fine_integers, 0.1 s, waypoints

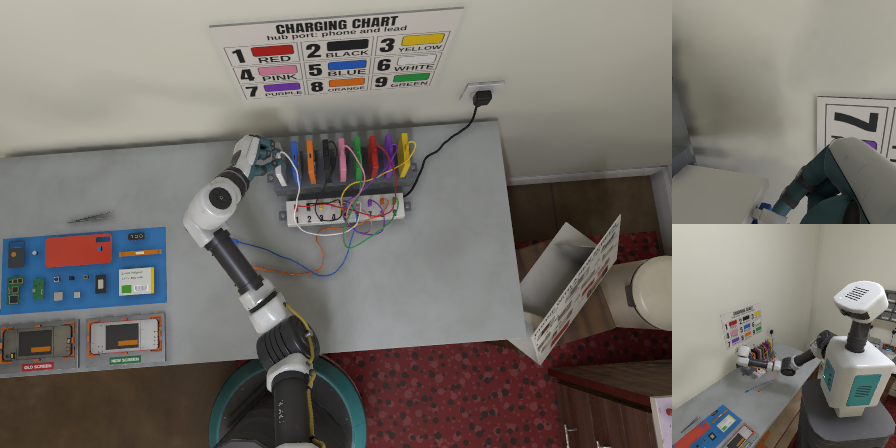R 504 -563 1009, -34 -65 -68, 88 -48 2, 0, tips 16 36 124, 16 57 125, 7 45 63, -10 43 55, -22 42 50. Base. Camera 166 -430 2091, 13 -11 -99, -70 -71 -1
50414,-56347,100941,21933,12876,-9420,12,1618,3594,12433,1588,5731,12527,674,4480,6267,-980,4309,5543,-2189,4226,5040,0,0,0

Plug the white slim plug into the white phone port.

50772,-56149,100998,21957,12871,-9373,36,1792,4600,12133,1687,4637,12129,671,4487,6269,-990,4319,5530,-2152,4233,5029,27,15,4
